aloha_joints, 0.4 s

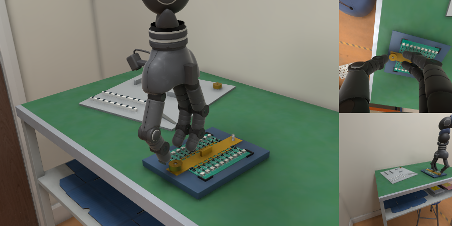R joints 95 47 -108 111 -76 -3 132, 692 -273 844, 0 0 -100, 93 36 0, 34, tips 0 -29 177, 15 27 178, -15 28 178. Torso joints 689. Camera 389 -819 1189, 43 80 -41, 87 -50 -5
[1.650, 0.823, -1.882, 1.945, -1.321, -0.050, 2.310, 0.22, 0.000, -0.029, 0.177, 0.015, 0.027, 0.178, -0.015, 0.028, 0.178, 0.689]

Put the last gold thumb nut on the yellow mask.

[1.767, 0.630, -2.031, 1.787, -1.207, 0.075, 1.924, 0.22, 0.000, -0.029, 0.177, 0.015, 0.027, 0.178, -0.015, 0.028, 0.178, 0.687]
